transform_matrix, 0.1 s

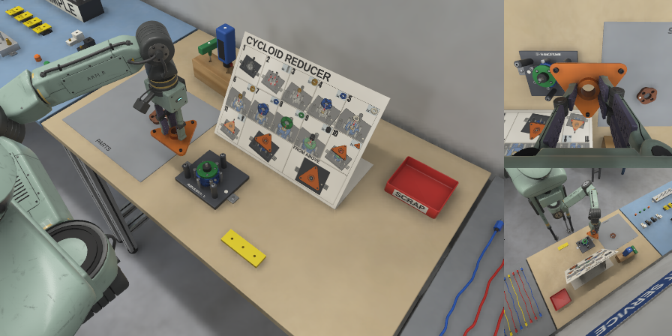R 607 183 132, 0 1 -100, 1 100 1, 34. Base. Camera 198 -431 831, 48 42 -77, 64 -76 -2
matrix: -1.000 0.011 0.002 0.607 0.011 1.000 0.006 0.183 -0.002 0.006 -1.000 0.132; gripper: 0.034
base: 0.000 0.000 0.000

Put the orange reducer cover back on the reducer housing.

matrix: -1.000 0.011 0.001 0.607 0.011 1.000 -0.001 0.125 -0.001 -0.001 -1.000 0.130; gripper: 0.000
